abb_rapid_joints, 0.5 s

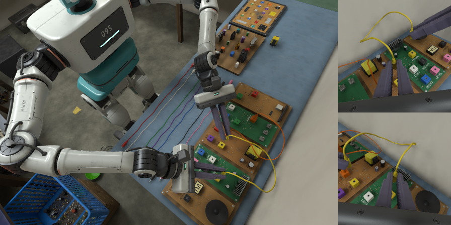R joints 99 41 -111 80 -88 21 8, 716 -156 133, 68 45 -57, 55 -83 0, 10. L joints 93 23 -101 86 -126 35 49, 669 -32 134, 66 -49 -57, -59 -81 0, 10. Torso joints 296. Base. Camera 681 -287 745, -34 32 -89, 81 58 -10
T_ROB_R: MoveAbsJ [98.6,41.3,-111.0,80.4,-88.0,21.1,8.4], vmax, fine, tool0;
T_ROB_R: g_MoveTo 10.3;
T_ROB_L: MoveAbsJ [92.7,23.3,-100.6,85.9,-125.7,34.8,49.1], vmax, fine, tool0;
T_ROB_L: g_MoveTo 10.3;
Set_torso [295.6];
Set_base [0.0,0.0,0.0];

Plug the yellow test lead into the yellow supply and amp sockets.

T_ROB_R: MoveAbsJ [93.0,41.1,-111.5,80.2,-95.8,16.4,13.3], vmax, fine, tool0;
T_ROB_R: g_MoveTo 0.3;
T_ROB_L: MoveAbsJ [86.2,23.2,-100.7,85.5,-135.2,32.9,53.8], vmax, fine, tool0;
T_ROB_L: g_MoveTo 0.2;
Set_torso [298.2];
Set_base [-0.2,0.0,0.0];
